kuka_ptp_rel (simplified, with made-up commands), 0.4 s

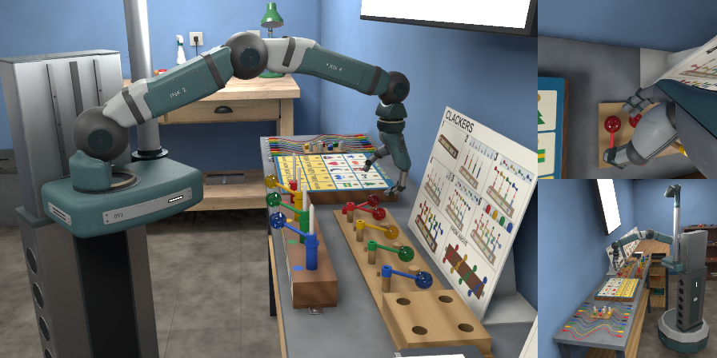R joints -63 59 52 70 53, 324 591 101, -59 -10 -80, 79 13 -60, 65, tips 15 7 124, 24 86 126, 7 87 125. Torso joints 618. Base. Camera 1101 -461 541, -71 63 -32, 67 74 -2

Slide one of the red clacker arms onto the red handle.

PTP_REL {A1 -0.03, A2 -0.14, A3 1.74, A4 -1.99, A5 0.60}
GRIP(53.6)
SET_thumb({thumb_x 0.0, thumb_y 6.9, thumb_z 0.0})
SET_index({index_x 0.1, index_y -4.1, index_z 0.3})
SET_middle({middle_x 0.5, middle_y -5.7, middle_z -0.1})
